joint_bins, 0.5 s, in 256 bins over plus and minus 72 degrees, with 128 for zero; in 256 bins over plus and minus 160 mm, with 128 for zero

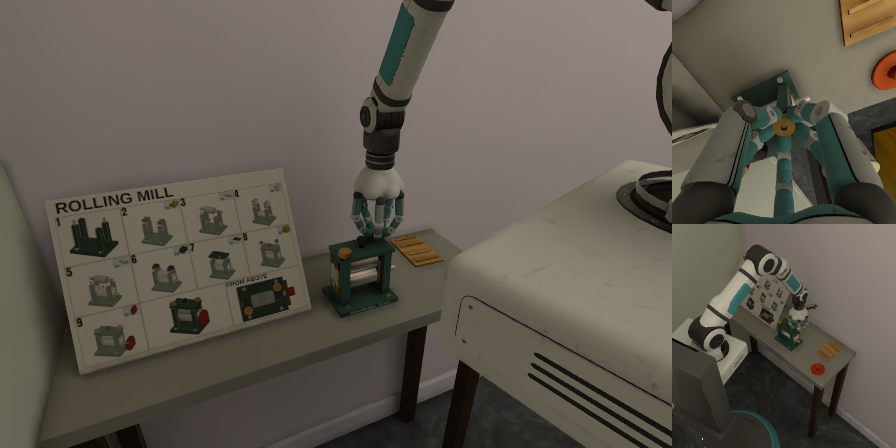R joints 17 51 98 0 31 168, 581 -154 952, 0 0 -100, -100 8 0, 20, tips 0 -18 146, 17 -6 146, 11 14 147, -10 15 146, -17 -6 146. Torso joints 870. Base. Camera 45 405 1364, 68 -57 -46, -64 -77 0

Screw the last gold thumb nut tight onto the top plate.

128 126 129 127 128 115 37 128 116 134 144 122 138 140 144 139 119 144 139 109 122 139 128 128 128 128
